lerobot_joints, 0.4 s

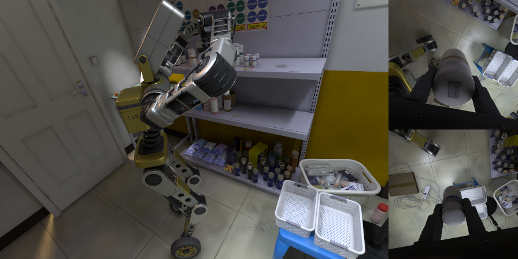R joints 128 38 -87 104 127 -107 -66, 341 -135 1201, 0 0 -100, 66 75 0, 32. L joints 132 39 -91 104 -51 105 129, 340 137 1203, 0 0 -100, 86 -52 1, 56. Torso joints 406. Base. Camera 151 -830 1448, 4 85 -53, 98 -14 -15
{"right_j1.pos": 128.0, "right_j2.pos": 37.9, "right_j3.pos": -86.5, "right_j4.pos": 104.0, "right_j5.pos": 126.7, "right_j6.pos": -107.1, "right_j7.pos": -66.0, "right_grip.pos": 29, "left_j1.pos": 131.6, "left_j2.pos": 38.5, "left_j3.pos": -90.6, "left_j4.pos": 103.9, "left_j5.pos": -51.4, "left_j6.pos": 105.2, "left_j7.pos": 129.4, "left_grip.pos": 51, "t1.pos": 406.1, "forward.pos": 0.0, "left.pos": 0.0, "turn_left.pos": 0.0}

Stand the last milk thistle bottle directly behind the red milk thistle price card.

{"right_j1.pos": 127.9, "right_j2.pos": 37.8, "right_j3.pos": -86.4, "right_j4.pos": 104.0, "right_j5.pos": 126.6, "right_j6.pos": -107.1, "right_j7.pos": -66.4, "right_grip.pos": 20, "left_j1.pos": 131.8, "left_j2.pos": 38.8, "left_j3.pos": -90.6, "left_j4.pos": 104.0, "left_j5.pos": -51.3, "left_j6.pos": 105.3, "left_j7.pos": 129.9, "left_grip.pos": 42, "t1.pos": 406.1, "forward.pos": 67.7, "left.pos": 7.5, "turn_left.pos": 13.0}
